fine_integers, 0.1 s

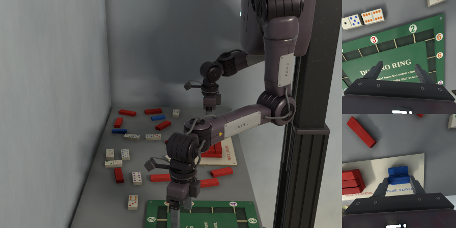R 216 -202 56, 1 0 -100, -3 -100 0, 59. L 321 439 76, 0 0 -100, -34 -94 0, 90. Base. Camera 330 1409 813, 2 -91 -41, -100 -2 0
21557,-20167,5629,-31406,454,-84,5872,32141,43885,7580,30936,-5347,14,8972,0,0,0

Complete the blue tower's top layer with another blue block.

19123,-20223,5398,-31374,137,-5,4889,32214,43846,7589,30940,-5350,7,8972,-1,0,2
